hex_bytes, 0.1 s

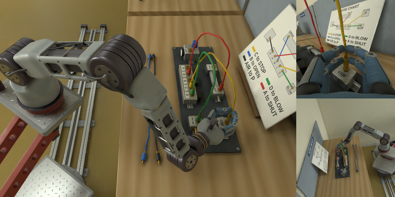R 300 726 501, 75 2 66, 66 0 -75, 1, tips 19 -9 144, 18 8 144, -18 13 145, -18 -12 145. Base. Camera 828, 0 78 62, 100 0 0

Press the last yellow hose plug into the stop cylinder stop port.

7D58037FB800800800FFF800800800800800800800800800800800800800800800
